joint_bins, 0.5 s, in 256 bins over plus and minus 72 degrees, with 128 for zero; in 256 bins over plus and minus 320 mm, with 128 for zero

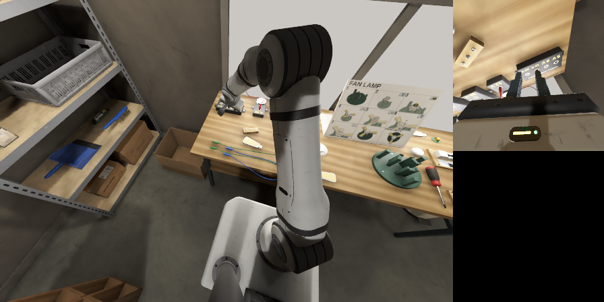R joints -35 35 102 -38 18 82, 613 336 131, 49 11 -86, 18 96 23, 26. Torso joints 470. Base. Camera -10 171 707, 51 16 -85, 30 -95 0

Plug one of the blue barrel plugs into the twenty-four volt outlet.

137 115 141 210 137 84 60 128 128 128 128
